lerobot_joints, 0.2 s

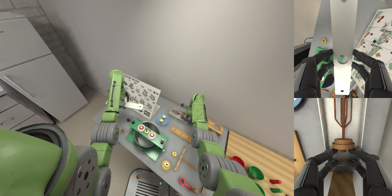R joints 4 37 7 45 146 108 164, 631 -235 39, 0 0 -100, 93 -38 0, 25, tips 18 -20 146, 18 21 147, -18 20 146, -18 -20 146. L joints 12 -6 83 37 61 -150 -130, 522 289 226, 0 0 -100, 100 1 0, 44, tips 19 29 146, 18 -30 146, -18 -30 146, -18 30 146. Torso joints 817. Base. Camera 111 17 821, 64 14 -75, 22 -98 0
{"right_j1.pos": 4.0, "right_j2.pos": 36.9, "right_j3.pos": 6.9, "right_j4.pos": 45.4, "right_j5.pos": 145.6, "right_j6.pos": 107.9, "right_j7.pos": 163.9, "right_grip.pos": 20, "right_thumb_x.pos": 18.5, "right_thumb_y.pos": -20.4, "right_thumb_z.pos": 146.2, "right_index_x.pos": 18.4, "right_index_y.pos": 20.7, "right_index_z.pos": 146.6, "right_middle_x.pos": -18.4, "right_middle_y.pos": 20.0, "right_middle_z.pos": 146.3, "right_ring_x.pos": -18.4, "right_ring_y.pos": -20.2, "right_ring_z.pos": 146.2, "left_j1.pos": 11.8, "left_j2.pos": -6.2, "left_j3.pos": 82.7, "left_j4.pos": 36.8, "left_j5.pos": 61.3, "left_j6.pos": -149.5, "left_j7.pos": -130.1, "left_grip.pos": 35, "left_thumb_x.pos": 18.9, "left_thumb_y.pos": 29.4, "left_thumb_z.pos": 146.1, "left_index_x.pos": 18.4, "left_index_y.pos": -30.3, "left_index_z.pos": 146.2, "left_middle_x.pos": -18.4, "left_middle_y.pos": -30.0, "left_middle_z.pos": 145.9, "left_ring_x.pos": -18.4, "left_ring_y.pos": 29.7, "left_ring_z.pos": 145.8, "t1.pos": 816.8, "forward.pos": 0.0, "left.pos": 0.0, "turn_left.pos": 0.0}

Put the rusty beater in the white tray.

{"right_j1.pos": 4.0, "right_j2.pos": 35.8, "right_j3.pos": 8.5, "right_j4.pos": 46.8, "right_j5.pos": 144.3, "right_j6.pos": 110.4, "right_j7.pos": 162.5, "right_grip.pos": 31, "right_thumb_x.pos": 18.5, "right_thumb_y.pos": -29.4, "right_thumb_z.pos": 146.2, "right_index_x.pos": 18.4, "right_index_y.pos": 29.7, "right_index_z.pos": 146.6, "right_middle_x.pos": -18.4, "right_middle_y.pos": 30.0, "right_middle_z.pos": 146.3, "right_ring_x.pos": -18.4, "right_ring_y.pos": -29.2, "right_ring_z.pos": 146.2, "left_j1.pos": 11.8, "left_j2.pos": -6.3, "left_j3.pos": 82.8, "left_j4.pos": 36.8, "left_j5.pos": 61.4, "left_j6.pos": -149.6, "left_j7.pos": -130.0, "left_grip.pos": 23, "left_thumb_x.pos": 18.7, "left_thumb_y.pos": 8.3, "left_thumb_z.pos": 139.1, "left_index_x.pos": 16.4, "left_index_y.pos": 0.7, "left_index_z.pos": 135.2, "left_middle_x.pos": -20.4, "left_middle_y.pos": 0.5, "left_middle_z.pos": 134.8, "left_ring_x.pos": -20.4, "left_ring_y.pos": -1.3, "left_ring_z.pos": 133.8, "t1.pos": 816.9, "forward.pos": 0.0, "left.pos": 0.0, "turn_left.pos": 0.0}
